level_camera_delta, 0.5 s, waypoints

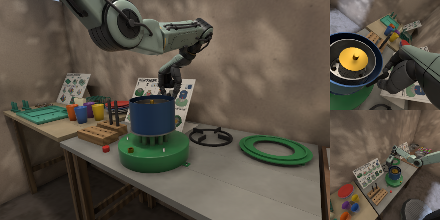R 18 129 760, 0 100 0, -80 0 60, 11, tips 22 37 148, 21 82 151, 8 53 90, -14 49 80. Base. Camera 357, -1 25 97, 100 3 0

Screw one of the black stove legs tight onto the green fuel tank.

R506499514500493500497t498499500i500491499m500500500r500500500 B500500499
